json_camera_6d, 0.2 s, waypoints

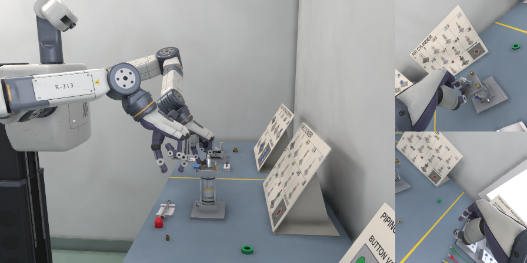R -57 81 818, 1 98 21, 100 -2 8, 12, tips 15 28 124, 16 66 126, 7 44 74, -10 40 66, -22 39 60. L 16 97 1217, 1 98 21, -100 0 7, 0, tips 16 -36 124, 16 -56 125, 6 -44 65, -10 -41 57, -21 -40 53. Base. Camera 517, -1 -98 -20
{"right": {"position": [-0.057, 0.081, 0.818], "rotation": [-0.087, -0.205, 0.975, 0.996, -0.024, 0.083], "gripper": 0.012, "thumb": [0.015, 0.028, 0.124], "index": [0.016, 0.066, 0.126], "middle": [0.007, 0.044, 0.074], "ring": [-0.010, 0.040, 0.066], "little": [-0.022, 0.039, 0.060]}, "left": {"position": [0.016, 0.097, 1.217], "rotation": [-0.068, 0.205, -0.976, -0.998, -0.004, 0.068], "gripper": 0.000, "thumb": [0.016, -0.036, 0.124], "index": [0.016, -0.056, 0.125], "middle": [0.006, -0.044, 0.065], "ring": [-0.010, -0.041, 0.057], "little": [-0.021, -0.040, 0.053]}, "base": [0.000, 0.000, 0.000]}

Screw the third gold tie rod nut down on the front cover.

{"right": {"position": [-0.057, 0.080, 0.817], "rotation": [-0.087, -0.204, 0.975, 0.996, -0.024, 0.083], "gripper": 0.012, "thumb": [0.015, 0.028, 0.124], "index": [0.015, 0.066, 0.126], "middle": [0.006, 0.043, 0.073], "ring": [-0.010, 0.040, 0.066], "little": [-0.021, 0.039, 0.060]}, "left": {"position": [0.016, 0.096, 1.217], "rotation": [-0.304, 0.197, -0.932, -0.953, -0.050, 0.300], "gripper": 0.000, "thumb": [0.016, -0.046, 0.121], "index": [0.018, -0.046, 0.121], "middle": [0.006, -0.044, 0.063], "ring": [-0.010, -0.041, 0.057], "little": [-0.021, -0.041, 0.052]}, "base": [0.000, 0.000, 0.000]}
